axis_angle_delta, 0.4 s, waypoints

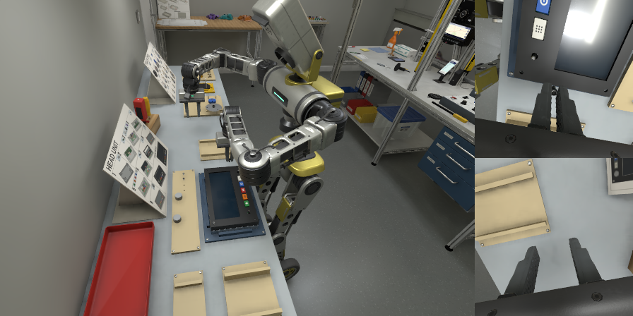R 380 -290 1032, 0 0 -100, 98 -19 0, 40. L 300 -6 969, 1 0 -100, 98 -19 1, 8. Base. Camera 596 741 1645, -31 -70 -64, -93 37 5

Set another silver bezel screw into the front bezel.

left position: -5.1 0.3 -2.7; rotation: 0.36 0.93 -0.03 0.5; gripper: 0.0
base: 0.0 0.0 0.0
